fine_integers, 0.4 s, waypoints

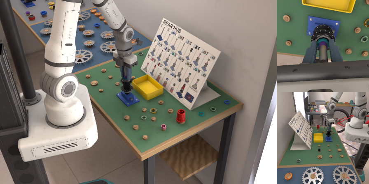R 356 184 134, 0 -1 -100, 53 -85 0, 26. Camera 106 -1068 1023, 19 77 -61, 97 -26 -3
35637,18408,13435,30140,8711,-56,2617

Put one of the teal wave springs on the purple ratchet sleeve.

35656,18410,13283,30141,8714,-38,4117
